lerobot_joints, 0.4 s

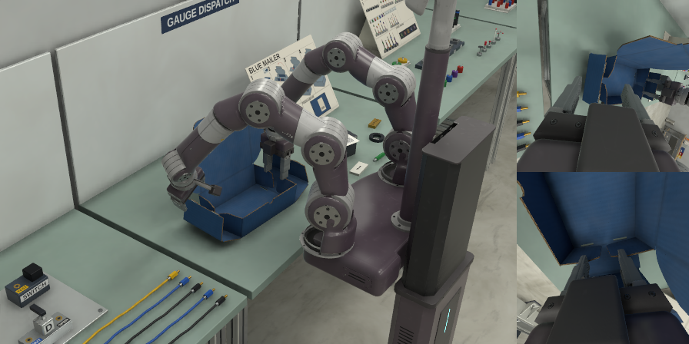R joints -10 20 35 91 0 35 -76, 441 -123 85, 0 0 -100, 100 -7 0, 55. L joints 26 8 40 92 55 49 -63, 466 230 172, 35 -53 -78, -4 -83 55, 75. Torso joints 693. Base. Camera -586 1309 1174, 52 -67 -53, -79 -62 2
{"right_j1.pos": -9.7, "right_j2.pos": 19.5, "right_j3.pos": 34.9, "right_j4.pos": 90.6, "right_j5.pos": -0.1, "right_j6.pos": 34.9, "right_j7.pos": -76.5, "right_grip.pos": 59, "left_j1.pos": 25.6, "left_j2.pos": 8.3, "left_j3.pos": 40.2, "left_j4.pos": 91.9, "left_j5.pos": 55.4, "left_j6.pos": 49.2, "left_j7.pos": -62.8, "left_grip.pos": 80, "t1.pos": 693.4, "forward.pos": 0.0, "left.pos": 0.0, "turn_left.pos": 0.0}

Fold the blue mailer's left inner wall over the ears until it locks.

{"right_j1.pos": -9.5, "right_j2.pos": 16.3, "right_j3.pos": 32.9, "right_j4.pos": 90.8, "right_j5.pos": 0.2, "right_j6.pos": 40.4, "right_j7.pos": -76.9, "right_grip.pos": 59, "left_j1.pos": 25.6, "left_j2.pos": 8.0, "left_j3.pos": 40.7, "left_j4.pos": 91.4, "left_j5.pos": 55.2, "left_j6.pos": 49.4, "left_j7.pos": -62.5, "left_grip.pos": 80, "t1.pos": 655.9, "forward.pos": 0.1, "left.pos": 0.0, "turn_left.pos": 0.0}
